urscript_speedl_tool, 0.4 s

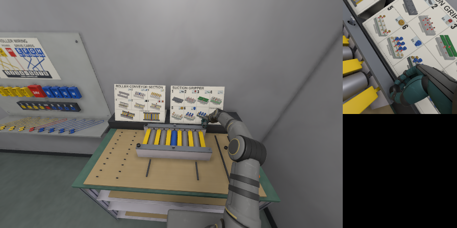R 249 590 638, -1 100 3, -20 -3 98, 16, tips 13 26 104, 19 55 105, 4 54 105. Base. Camera 715, 0 60 80, 100 0 0

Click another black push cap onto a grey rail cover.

speedl(in_tool([0.000, -0.001, 0.021, 0.00, 0.00, 0.00]), a=5)
rq_move(254)
set_thumb([0.003, 0.002, 0.002])
set_index([0.000, 0.000, 0.000])
set_middle([0.000, 0.000, 0.000])
set_base([0.000, 0.000, 0.000])
